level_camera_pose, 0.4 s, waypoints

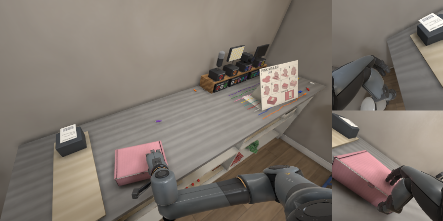R -58 595 311, -5 97 24, -25 -24 94, 63, tips 17 7 123, 27 87 124, 6 86 124, -16 87 121. L -641 497 174, 23 96 -17, 70 -29 -65, 51, tips 16 -13 123, 27 -81 125, 6 -81 125, -16 -81 121. Base. Camera 1475, 0 65 76, 100 0 0
R485649328495597524475476594063t500500500i500500500m500500500r500500500 L340624294523596483570471435051t500500500i500500500m500500500r500500500 B500500500

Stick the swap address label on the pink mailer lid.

R487639329494597522469477592062m500498500 L324623288528594481577466445051
